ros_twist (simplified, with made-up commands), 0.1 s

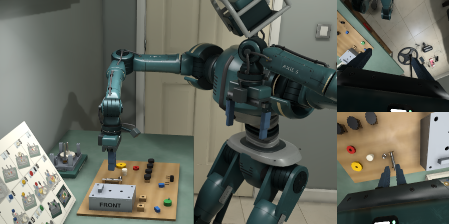R 477 -186 75, 0 -1 -100, 64 77 0, 16. L 308 249 314, 0 0 -100, 0 100 0, 110. Base. Camera 1094 943 671, -58 -76 -30, -80 59 3

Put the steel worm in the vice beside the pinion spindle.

right_twist: {linear: {x: 0.009, y: -0.001, z: -0.023}, angular: {x: 0.00, y: 0.00, z: 0.00}}
right_gripper: {position: 0.016}
left_twist: {linear: {x: 0.000, y: 0.000, z: 0.000}, angular: {x: 0.00, y: 0.00, z: 0.00}}
left_gripper: {position: 0.110}
cmd_vel: {linear: {x: 0.000, y: 0.000}, angular: {z: 0.00}}
